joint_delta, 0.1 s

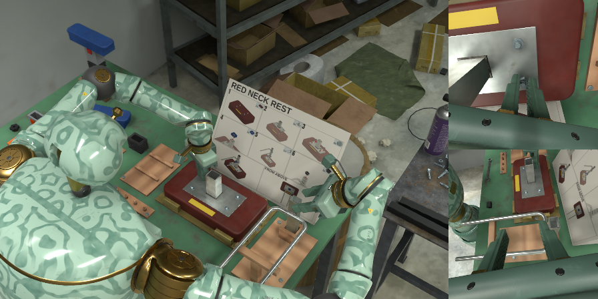R joints 66 63 -41 90 -97 115 -104, 469 -295 262, -7 74 -67, 100 9 0, 47. L joints 108 13 -124 84 -94 70 -155, 513 70 71, 0 -1 -100, 34 94 -1, 12. Torso joints 323. Base. Camera -290 -664 1298, 54 44 -72, 61 -79 -2

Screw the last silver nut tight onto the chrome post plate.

R500500500501500500501500 L499499498501498497442515 B500500500
